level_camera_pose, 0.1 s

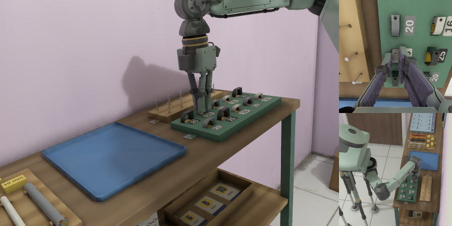R 54 226 677, 0 100 0, 69 0 -72, 12. Base. Camera 268, -4 33 94, 99 13 0
R514557419500600500569500428012 B500500500

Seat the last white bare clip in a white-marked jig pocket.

R514557419500600500569500428022
